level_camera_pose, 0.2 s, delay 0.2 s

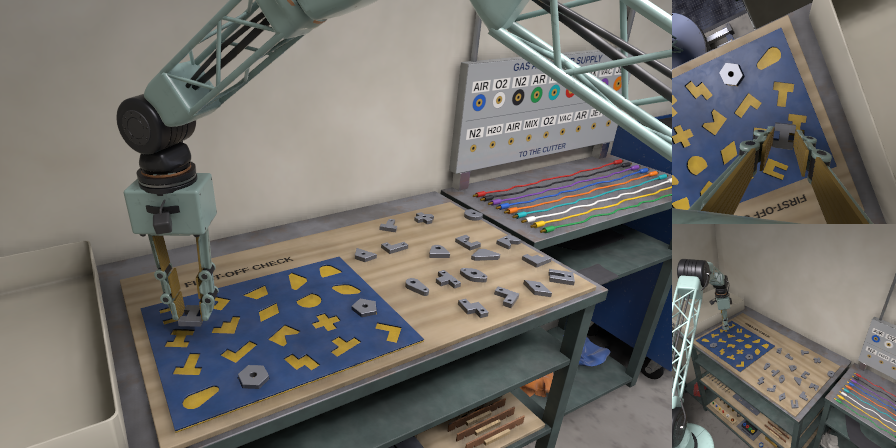R -260 541 748, 2 100 0, -100 2 6, 39. Base. Camera 1485, 0 45 89, 100 0 0
R435635437502600500400502506039 B500500500

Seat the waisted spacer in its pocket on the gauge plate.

R428642434500600500400500504031
